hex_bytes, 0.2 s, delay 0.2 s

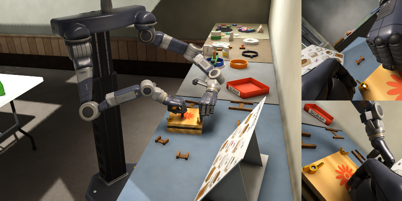R 118 738 1341, 27 96 2, 96 -27 5, 0, tips 21 44 80, 16 55 126, 6 44 75, -10 40 66, -22 38 60. L 216 721 1260, -15 94 -31, 43 34 84, 0, tips 21 -44 80, 17 -48 124, 6 -44 74, -10 -40 67, -22 -39 60. Base. Camera 1658, -2 44 90, 100 5 0

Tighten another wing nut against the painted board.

800800800800800800FFF8008008008077EC7FD8008008008008008008008008007FE7C3757800800800FFF800800800800800800800800800800800800800800800800800800
